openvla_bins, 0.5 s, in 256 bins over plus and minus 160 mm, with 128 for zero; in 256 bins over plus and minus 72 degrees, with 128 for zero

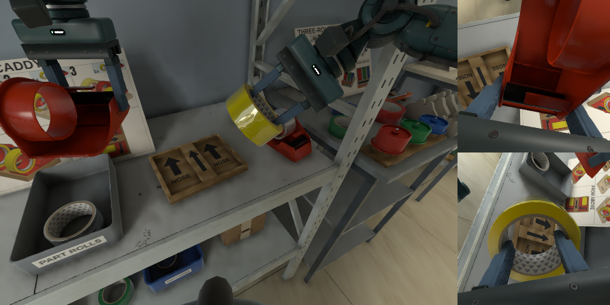R 58 -75 377, -74 52 43, -62 -78 -11, 55. L -224 -83 351, 0 82 57, -100 3 -5, 75. Base. Head -3 40. Camera 413, 0 -77 -64

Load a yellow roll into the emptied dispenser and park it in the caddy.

102 114 96 127 88 172 143 191 106 154 128 128 128 139 128 128 128 128 128
